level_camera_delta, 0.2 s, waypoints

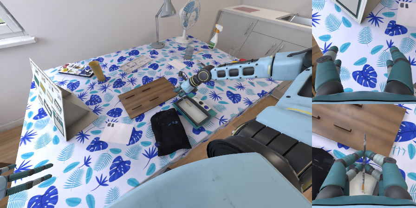R 139 482 472, -44 85 30, 56 0 83, 0, tips 19 -7 131, 19 9 130, -19 8 130, -19 -9 131. L -456 444 35, -1 87 50, 100 0 2, 112, tips 19 66 131, 19 -66 131, -19 -66 131, -19 66 131. Base. Head -26 52. Camera 566, 0 79 61, 100 0 0

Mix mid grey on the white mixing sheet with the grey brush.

R496499494500500500500t500509496i500483492m500481490r500519490 L500500500 B500500500
